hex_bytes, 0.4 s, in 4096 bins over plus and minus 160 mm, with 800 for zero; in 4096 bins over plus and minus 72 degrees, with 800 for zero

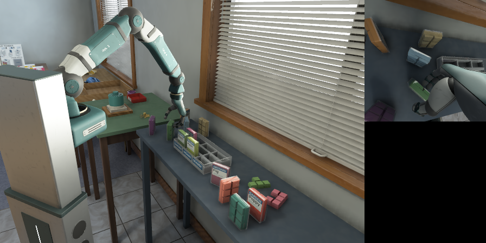R -51 540 1265, -59 80 14, 77 60 -19, 48, tips 15 16 124, 21 78 125, 4 79 126. Base. Camera 643, 1 39 92, 100 -2 0

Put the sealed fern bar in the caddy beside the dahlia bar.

8038B58F28027FA7FCAE680184C8018007AC80080079D800800800800
